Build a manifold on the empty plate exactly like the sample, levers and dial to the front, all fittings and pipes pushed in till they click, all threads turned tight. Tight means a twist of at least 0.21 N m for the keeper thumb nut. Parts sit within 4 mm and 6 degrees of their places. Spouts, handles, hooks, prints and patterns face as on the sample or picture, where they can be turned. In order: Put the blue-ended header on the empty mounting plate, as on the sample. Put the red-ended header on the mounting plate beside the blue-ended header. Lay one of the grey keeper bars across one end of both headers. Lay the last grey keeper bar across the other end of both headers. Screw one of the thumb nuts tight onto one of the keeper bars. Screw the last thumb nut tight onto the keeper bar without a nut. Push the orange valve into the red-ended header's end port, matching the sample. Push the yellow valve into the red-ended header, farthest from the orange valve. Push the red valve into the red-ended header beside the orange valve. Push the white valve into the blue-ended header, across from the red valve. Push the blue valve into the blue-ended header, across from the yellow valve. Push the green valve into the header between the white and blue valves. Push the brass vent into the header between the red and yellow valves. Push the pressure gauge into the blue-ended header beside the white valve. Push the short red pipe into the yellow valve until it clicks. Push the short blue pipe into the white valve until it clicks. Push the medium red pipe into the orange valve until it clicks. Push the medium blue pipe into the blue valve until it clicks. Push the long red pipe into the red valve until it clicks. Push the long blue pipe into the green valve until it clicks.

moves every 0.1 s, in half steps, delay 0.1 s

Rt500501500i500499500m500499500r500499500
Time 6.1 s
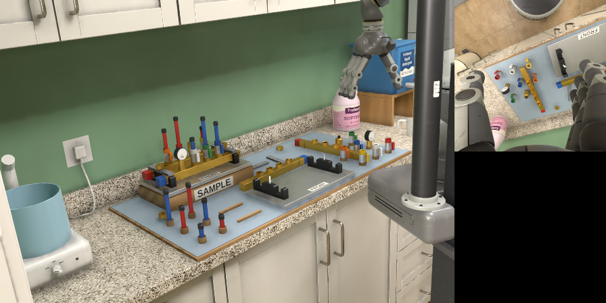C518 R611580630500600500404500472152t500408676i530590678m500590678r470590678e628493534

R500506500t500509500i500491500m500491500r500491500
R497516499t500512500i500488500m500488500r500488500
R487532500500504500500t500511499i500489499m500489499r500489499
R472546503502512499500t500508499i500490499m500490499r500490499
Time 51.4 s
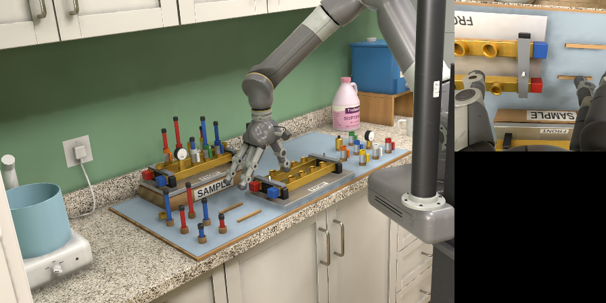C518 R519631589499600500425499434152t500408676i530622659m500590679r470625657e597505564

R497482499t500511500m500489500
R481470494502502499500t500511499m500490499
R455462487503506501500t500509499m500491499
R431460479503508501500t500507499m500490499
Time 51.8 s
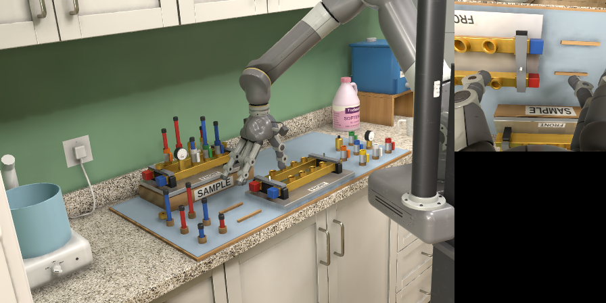C518 R517626588499600501424500435135t500420676i530621660m500578678r470625657e597504563

R416462475504508503500t500506500m500489500
R406468474504508503500t500506500m500488500
R403472473504508503500t500507500m500488500
R403478473504508504500t500508500m500488500
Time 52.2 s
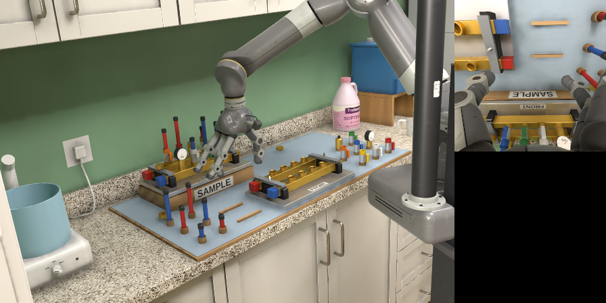C518 R498619583498600503420500440114t500427676i530621660m500564678r470625657e589508562

R403484473504510504500t500508500m500488500
R403490473504510504500t500508499m500488500
R401496472504510504500t500509500m500488500
R400498470504508504500t500509500m500488500
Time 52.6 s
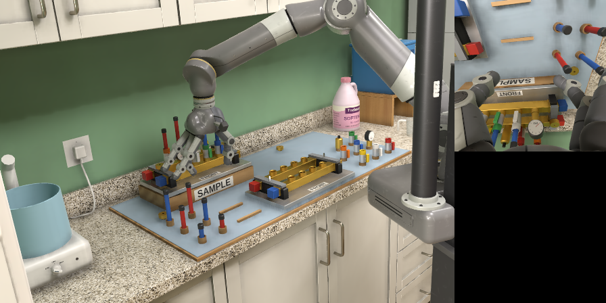C518 R476615577496600507415500447090t500436676i530621660m500550678r470625657e574516561

R401502472504508504500t500510500m500488500
R403510473504508504500t500510500m500488500
R409524475504508504500t500509500m500490500
R422542479504508504500t500511500m500495500
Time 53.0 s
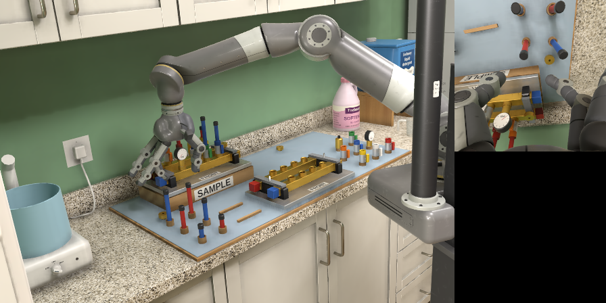C518 R454617571495599510412500453066t500447676i530621660m500535678r470625657e557531557

R441564485504506504500t500512500m500497500
R462576492t500512500m500498500
R483578497t500512500
R496566502501500502500t500503499m500494499r500499501
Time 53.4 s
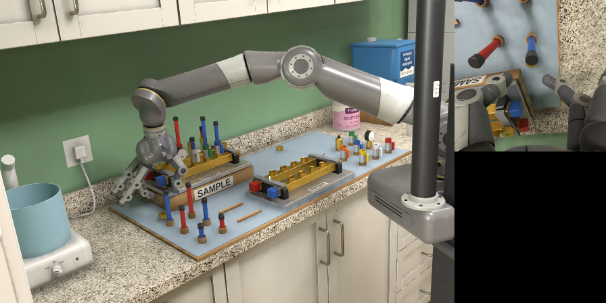C518 R443631568494599512410500456049t500459676i530621660m500531678r470625657e545548552

R501546502t500512497i500500499m500480494r500495505
R501524502t500503499i500503497m500498499r500500501
R501508502t500512498i500501499m500490497r500496503
Rt500500501i500505496m500512503r500502498
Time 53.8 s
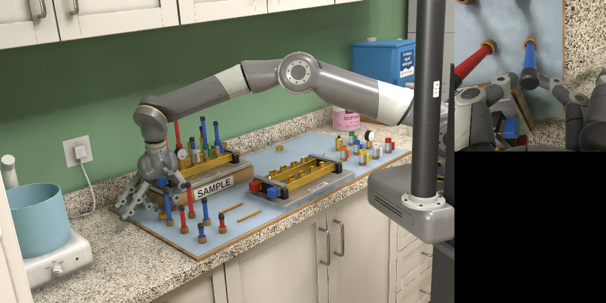C518 R442640568494599513410500456030t500467675i530619662m500521675r470623659e543552553

R500498500r500504497
Rr500505496
R501506497i500504496m500504501r500504497
R503518496
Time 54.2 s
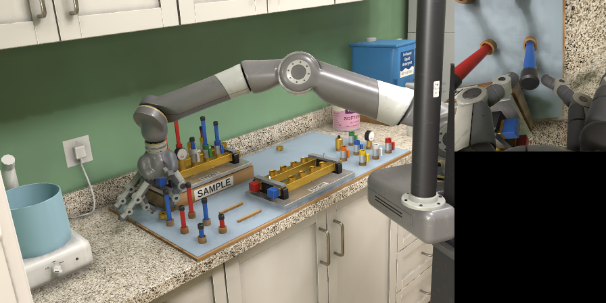C518 R442640568494599513410500456039t500468675i530622659m500530678r470624658e543551553

R503526496i500503497
R501528497i500504496
R502520499
hold
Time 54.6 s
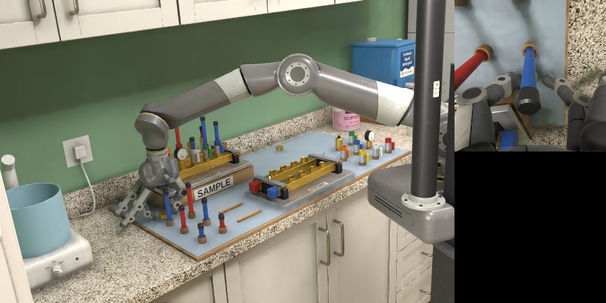C518 R443645568494599513410500456040t500468675i530622660m500531678r470624658e543553553

Ri500503497
hold
R500500500
Rt500508500m500492500
Rt500504499m500493498
Rt500514496i500501499m500478493r500498502
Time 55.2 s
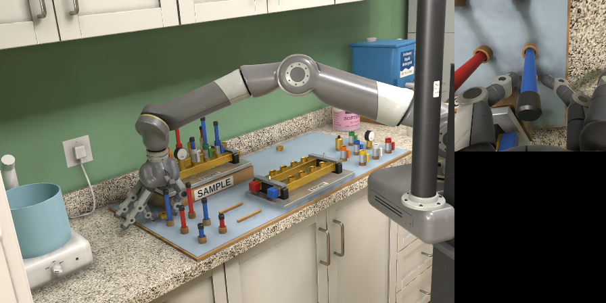C518 R443646568494599513410500456034t500470676i530621661m500527678r470624658e543553553

Rt500521493i500496503m500469487r500493506
R500500500t500522492i500493505m500469486r500490508
Rt500521492i500493505r500490508
Rt500522491i500496503m500469486r500492506
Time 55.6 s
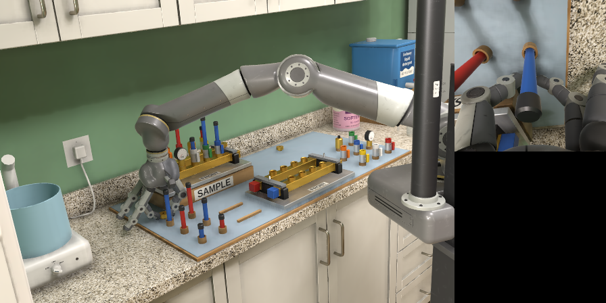C518 R443646568494599513410500456020t500475674i530611668m500519675r470616664e543553553

Rr500493505
R500492500i500501499r500496503
R500480500
R502458499
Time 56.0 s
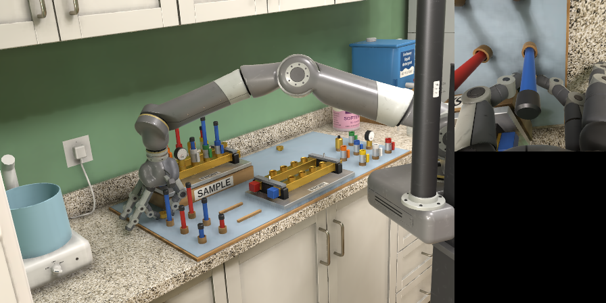C518 R443645568494599513410500456020t500476674i530607671m500519676r470609670e543553553

R503434501
R511414504500496500500
R526406507500488500500
R547414514500478500500t500524490i500504497m500465482r500499500
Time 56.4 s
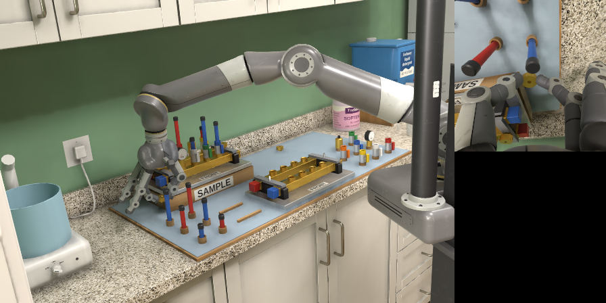C518 R444630568493599513411500454020t500476674i530603673m500519676r470609670e545547552

R573434521500468500500m500464481
R590454526499460498500t500525490m500463481
R598470529499456498500r500495503
R599482528499454498500r500493504
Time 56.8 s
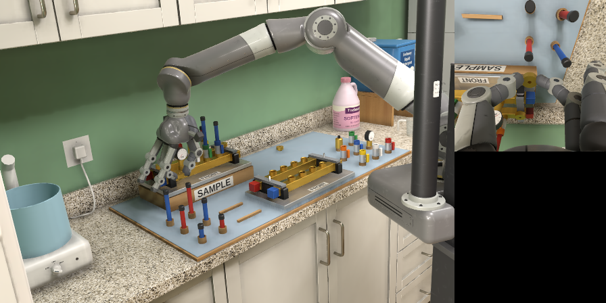C518 R460617573490599510426499432020t500477674i530602674m500519676r470607670e561527558

R602486529501454497500e591438530
R602484529501454497500
R602484529499452498500r500497501
R600484530499452498500
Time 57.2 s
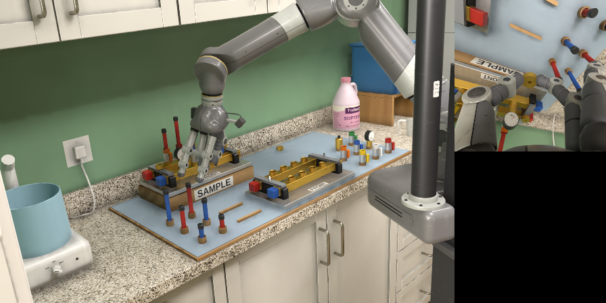C518 R483613579487599507455500411019t500477674i530601674m500520676r470600674e581512563

R600484530499454498500r500497501
R599484531499454498500r500496501
R599484531499454498500
R595498528499456498500
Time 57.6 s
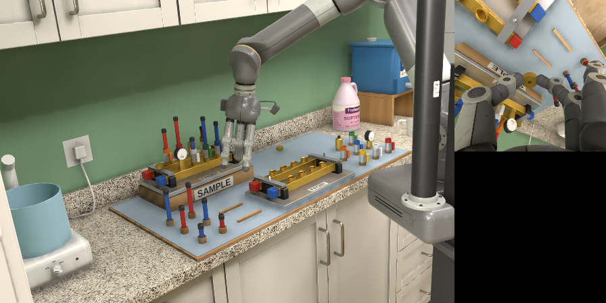C518 R502610584485599503485501401019t500477674i530601674m500520676r470596675e601503562

R587522525499458498500
R566546520499468498500
R541564515499480498500
R520564508499490498500
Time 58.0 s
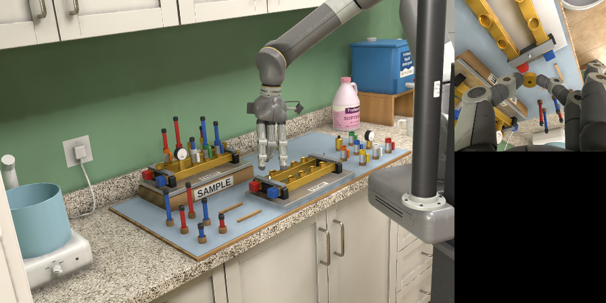C518 R522616590486599498517501401019t500477674i530601674m500520676r470594676e612499560

R506546504
R502524499
hold
R500502500
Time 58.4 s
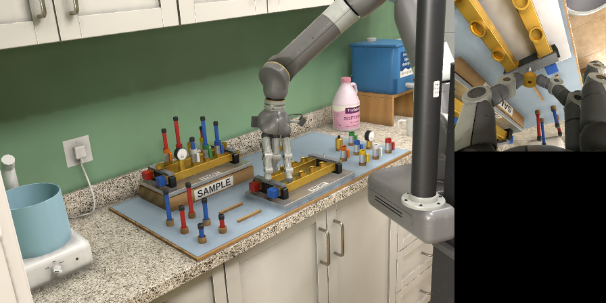C518 R523625590486599497520500402019t500477674i530601674m500520676r470594676e610501565

hold
hold
R503506501
R504514503
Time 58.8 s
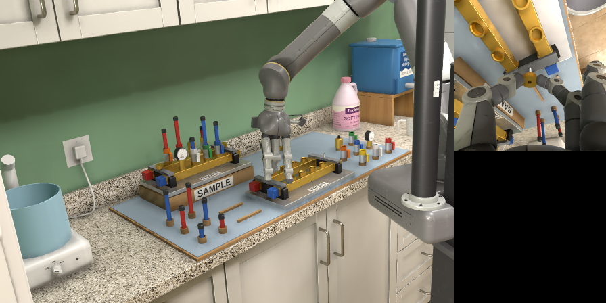C518 R523626590486599498519500402019t500477674i530601674m500520676r470594676e610501565

R503516501
R500514500
R500514500
R500514500
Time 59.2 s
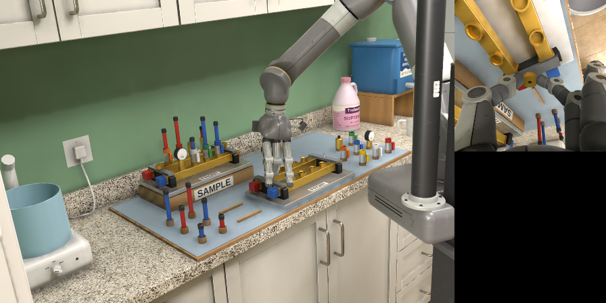C518 R524629590486599498519500402019t500477674i530601674m500520676r470594676e609502567

hold
hold
hold
hold
R497502499502528499500t500520492m500468484
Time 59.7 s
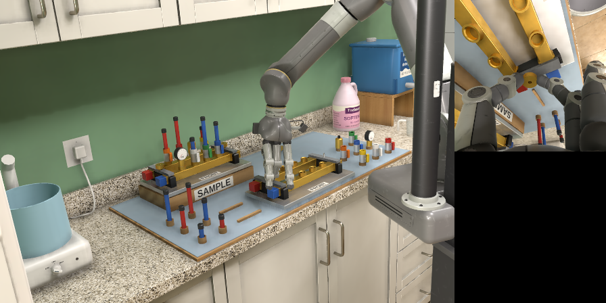C518 R524630590486599497519500402020t500477674i530601674m500520676r470594676e609503568

R496502497501556497500t500517494m500472487r500500501
R496500497499574494500t500515495m500474489
R495500498499586494500t500514495m500477490
R495500498499594494500t500513495m500478491r500499500
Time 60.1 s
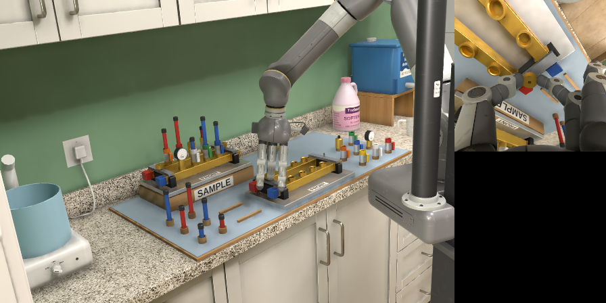C518 R524630590489599501484500401020t500477675i530601674m500520676r470595676e606502564

R493500499497598495500t500512496m500479492
R494500501495602494500m500481492
R495498503494606496500t500511497m500481493
R496498504492608497500
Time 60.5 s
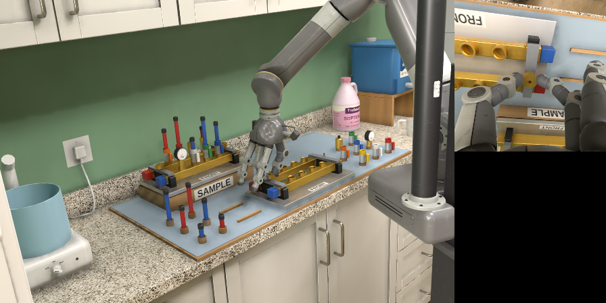C518 R523630589496600505422500437021t500476675i530601674m500520676r470594676e601502560

R496498506492608497500
R499498507493608499500
R501498506496608502500
R503498505500606500500m500482493
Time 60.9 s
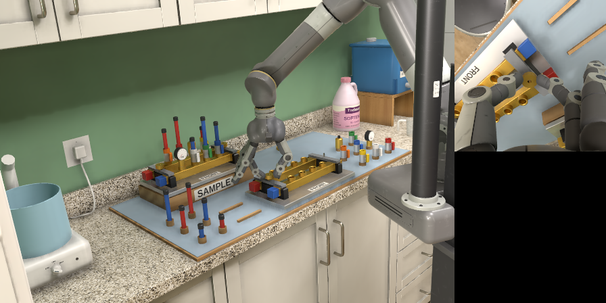C518 R522630589500600500401500514021t500476675i530601674m500520677r470594676e597503559

R502498504501602502500
R504500503501600502500m500481492
R505498502504596503500
R505498502505592502500
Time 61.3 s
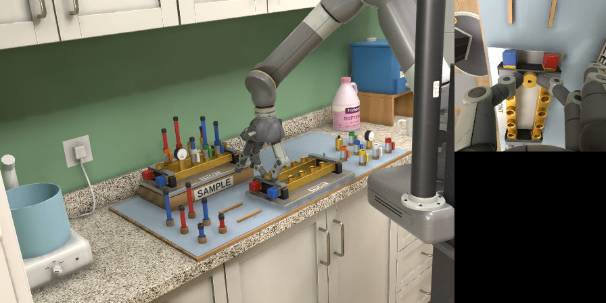C518 R522630590499600501439499579021t500476675i530601674m500521677r470594676e595503555

R504498500505592502500
R504498500507594501500
R504498498506596499500
R504498498504598500500
